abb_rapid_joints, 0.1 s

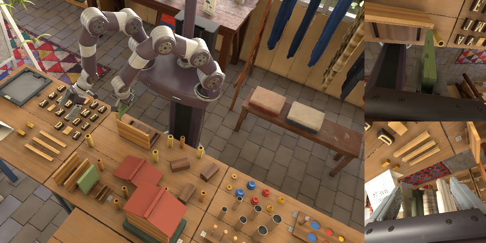R joints 25 20 38 113 0 -37 0, 461 -378 235, 64 -30 -71, 42 91 0, 94. L joints -47 29 20 96 30 40 -159, 279 -155 253, -25 -21 -95, 0 -98 21, 18. Torso joints 829. Base. Camera 982 499 1352, -55 -26 -80, -49 87 6
T_ROB_R: MoveAbsJ [25.3,20.3,37.8,113.2,-0.2,-36.6,0.1], vmax, fine, tool0;
T_ROB_R: g_MoveTo 94.0;
T_ROB_L: MoveAbsJ [-47.2,29.2,20.4,95.6,30.4,40.0,-158.6], vmax, fine, tool0;
T_ROB_L: g_MoveTo 17.7;
Set_torso [829.4];
Set_base [0.0,0.0,0.0];

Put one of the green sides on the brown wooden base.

T_ROB_L: MoveAbsJ [-47.2,29.3,20.8,95.7,30.8,39.5,-159.0], vmax, fine, tool0;
T_ROB_L: g_MoveTo 8.9;
Set_base [-0.1,0.0,0.0];
